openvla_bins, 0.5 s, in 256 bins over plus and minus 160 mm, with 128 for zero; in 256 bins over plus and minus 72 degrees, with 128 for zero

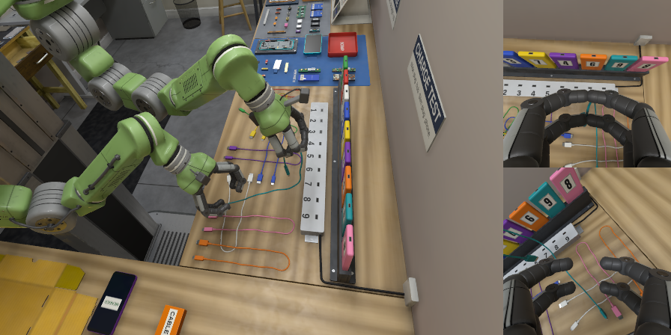R -45 74 693, 69 55 47, -56 82 -13, 32, tips 18 -25 130, 18 24 130, -18 24 130, -18 -24 131. L 112 -50 674, 59 56 59, -16 79 -59, 0, tips 18 6 130, 18 -5 130, -18 -7 131, -18 7 131. Base. Camera 756, -14 -61 -78

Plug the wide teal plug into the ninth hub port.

137 99 144 83 132 89 66 128 128 128 128 128 128 128 128 128 128 128 128 133 124 121 129 130 128 0 128 128 128 128 128 128 128 128 128 128 128 128 128 128 128
